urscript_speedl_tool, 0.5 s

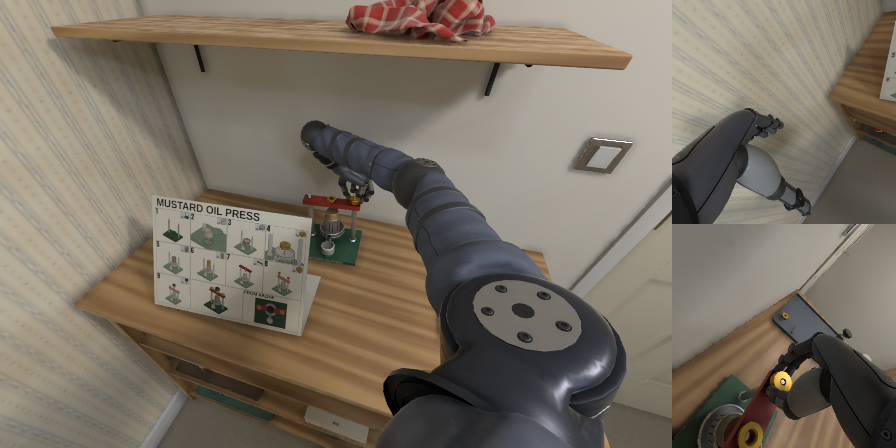R 56 479 666, 1 100 0, 100 -1 -6, 21, tips 22 29 123, 24 64 125, 6 66 124, -10 43 56, -22 42 51. L -543 241 75, 0 100 0, 73 0 -68, 96, tips 15 12 123, 21 -106 124, 4 -106 125, -13 -107 122, -28 -104 102. Base. Head -47 41. Camera 668, 0 66 75, 100 0 0

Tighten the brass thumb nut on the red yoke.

speedl(in_tool([0.006, 0.001, -0.002, 0.00, 0.01, -0.01]), a=5) # right
rq_move(240) # right
set_thumb([-0.013, -0.003, 0.005]) # right
set_index([0.000, 0.000, 0.000]) # right
set_middle([-0.001, -0.002, -0.001]) # right
set_ring([0.000, 0.000, 0.000]) # right
set_little([0.000, 0.000, 0.000]) # right
speedl(in_tool([0.000, 0.000, 0.000, 0.00, 0.00, 0.00]), a=5) # left
rq_move(0) # left
set_thumb([0.000, 0.000, 0.000]) # left
set_index([0.000, 0.000, 0.000]) # left
set_middle([0.000, 0.000, 0.000]) # left
set_ring([0.000, 0.000, 0.000]) # left
set_little([0.000, 0.000, 0.000]) # left
set_base([0.000, 0.000, 0.000])
set_head([0.00, 0.00])
